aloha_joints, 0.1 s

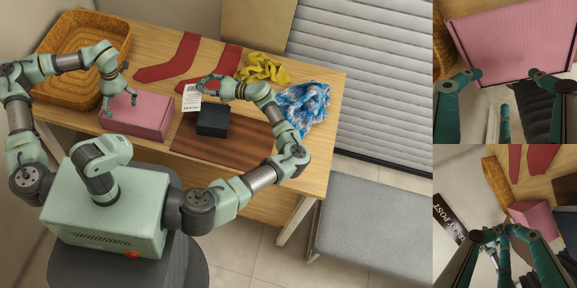R joints 67 48 -73 81 -48 56 -40, 589 -127 977, 19 94 -27, -83 1 -55, 0, tips 0 -6 147, 7 5 147, -6 4 146. L joints 92 36 -87 104 -121 114 -46, 469 153 955, -9 -3 -100, 24 -97 1, 89, tips 0 54 147, 45 -26 147, -44 -26 146. Torso joints 341. Base. Camera -284 -287 2128, 49 5 -87, 16 -99 4
[1.599, 0.629, -1.522, 1.816, -2.106, 1.997, -0.796, 0.62, 0.000, 0.054, 0.147, 0.045, -0.026, 0.147, -0.044, -0.026, 0.146, 1.165, 0.835, -1.279, 1.412, -0.845, 0.984, -0.703, 0.00, 0.000, -0.006, 0.147, 0.007, 0.005, 0.147, -0.006, 0.004, 0.146, 0.341, 0.000, 0.000, 0.000]

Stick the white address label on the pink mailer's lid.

[1.607, 0.645, -1.521, 1.822, -2.084, 1.993, -0.856, 0.56, 0.000, 0.047, 0.147, 0.041, -0.023, 0.147, -0.040, -0.023, 0.146, 1.191, 0.816, -1.332, 1.645, -0.911, 0.668, -0.461, 0.00, 0.000, 0.002, 0.143, -0.004, -0.002, 0.141, 0.002, -0.002, 0.141, 0.342, 0.000, 0.000, 0.000]
